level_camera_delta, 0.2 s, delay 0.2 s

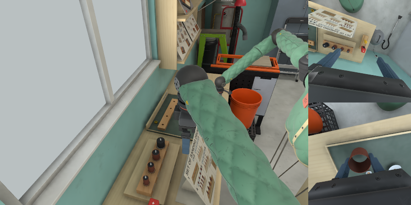R 459 994 1293, 0 100 0, -30 0 -95, 54. L 82 474 449, 0 100 0, -26 0 -97, 110. Base. Camera 1058, -4 59 81, 100 6 0

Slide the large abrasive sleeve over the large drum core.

R431473438500492500495 L499501500 B500500500
